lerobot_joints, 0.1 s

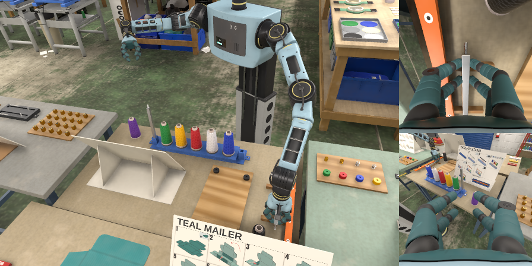R joints -40 62 50 83 134 -92 3, 365 -477 342, 43 81 -40, 88 -47 0, 28, tips 18 -22 131, 19 22 131, -19 22 131, -19 -22 131. L joints 50 55 -80 39 -86 58 -79, 452 552 31, 0 0 -100, 49 -87 0, 7, tips 19 12 130, 19 -11 130, -19 -11 130, -19 12 130. Torso joints 832. Base. Camera 1031 845 968, -49 -59 -64, -73 68 -7
{"right_j1.pos": -39.8, "right_j2.pos": 61.5, "right_j3.pos": 50.2, "right_j4.pos": 82.7, "right_j5.pos": 134.1, "right_j6.pos": -91.8, "right_j7.pos": 2.9, "right_grip.pos": 25, "right_thumb_x.pos": 18.3, "right_thumb_y.pos": -21.9, "right_thumb_z.pos": 131.4, "right_index_x.pos": 18.6, "right_index_y.pos": 22.2, "right_index_z.pos": 131.0, "right_middle_x.pos": -18.6, "right_middle_y.pos": 21.9, "right_middle_z.pos": 130.9, "right_ring_x.pos": -18.6, "right_ring_y.pos": -22.3, "right_ring_z.pos": 130.9, "left_j1.pos": 50.5, "left_j2.pos": 54.7, "left_j3.pos": -80.0, "left_j4.pos": 39.3, "left_j5.pos": -85.8, "left_j6.pos": 58.3, "left_j7.pos": -79.3, "left_grip.pos": 6, "left_thumb_x.pos": 18.8, "left_thumb_y.pos": 12.2, "left_thumb_z.pos": 129.7, "left_index_x.pos": 18.6, "left_index_y.pos": -11.2, "left_index_z.pos": 130.5, "left_middle_x.pos": -18.6, "left_middle_y.pos": -11.1, "left_middle_z.pos": 130.2, "left_ring_x.pos": -18.6, "left_ring_y.pos": 12.4, "left_ring_z.pos": 130.3, "t1.pos": 832.4, "forward.pos": 0.0, "left.pos": 0.0, "turn_left.pos": 0.0}

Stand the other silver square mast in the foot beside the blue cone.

{"right_j1.pos": -39.8, "right_j2.pos": 61.5, "right_j3.pos": 50.3, "right_j4.pos": 82.7, "right_j5.pos": 134.1, "right_j6.pos": -91.8, "right_j7.pos": 2.9, "right_grip.pos": 25, "right_thumb_x.pos": 18.4, "right_thumb_y.pos": -21.9, "right_thumb_z.pos": 131.5, "right_index_x.pos": 18.6, "right_index_y.pos": 22.3, "right_index_z.pos": 131.0, "right_middle_x.pos": -18.6, "right_middle_y.pos": 22.5, "right_middle_z.pos": 130.9, "right_ring_x.pos": -18.6, "right_ring_y.pos": -22.6, "right_ring_z.pos": 130.9, "left_j1.pos": 52.4, "left_j2.pos": 60.2, "left_j3.pos": -80.8, "left_j4.pos": 48.8, "left_j5.pos": -88.2, "left_j6.pos": 59.8, "left_j7.pos": -74.5, "left_grip.pos": 0, "left_thumb_x.pos": 18.8, "left_thumb_y.pos": -11.5, "left_thumb_z.pos": 116.5, "left_index_x.pos": 18.6, "left_index_y.pos": 24.3, "left_index_z.pos": 106.6, "left_middle_x.pos": -18.6, "left_middle_y.pos": 22.3, "left_middle_z.pos": 107.6, "left_ring_x.pos": -18.6, "left_ring_y.pos": -22.2, "left_ring_z.pos": 107.7, "t1.pos": 832.5, "forward.pos": 0.0, "left.pos": -0.1, "turn_left.pos": 0.0}
